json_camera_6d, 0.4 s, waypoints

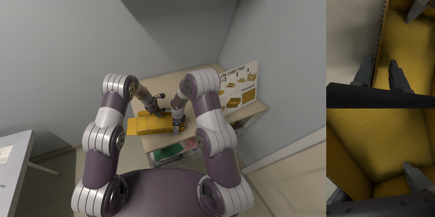R 90 114 829, 6 63 78, 18 -77 61, 94. L -27 31 868, 40 51 76, 10 80 -59, 37. Base. Camera 735, 0 -62 -78
{"right": {"position": [0.090, 0.114, 0.829], "rotation": [-0.983, -0.101, 0.156, 0.176, -0.773, 0.609], "gripper": 0.094}, "left": {"position": [-0.027, 0.031, 0.868], "rotation": [0.913, -0.308, -0.268, 0.098, 0.803, -0.588], "gripper": 0.037}, "base": [0.000, 0.000, 0.000]}

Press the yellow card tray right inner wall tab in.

{"right": {"position": [0.093, 0.123, 0.836], "rotation": [-0.979, -0.104, 0.176, 0.194, -0.741, 0.643], "gripper": 0.094}, "left": {"position": [-0.026, 0.031, 0.869], "rotation": [0.913, -0.308, -0.268, 0.099, 0.803, -0.588], "gripper": 0.000}, "base": [0.000, 0.000, 0.000]}
